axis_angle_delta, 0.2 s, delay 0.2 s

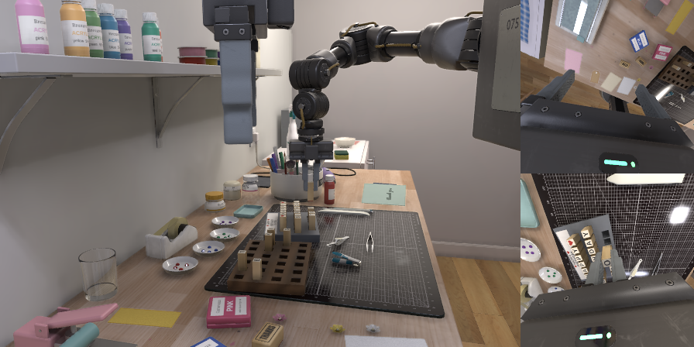R 427 -416 829, 0 1 -100, -100 5 0, 14. L 559 298 1071, 0 0 -100, 0 -100 0, 110. Base. Camera 537 675 1106, 2 -98 -22, -100 -2 -2

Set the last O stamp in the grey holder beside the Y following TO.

right position: 0.0 0.3 -1.0; rotation: 0.03 0.10 0.99 0.2; gripper: 1.0
left position: 0.0 0.0 0.0
base: 0.0 0.0 0.0
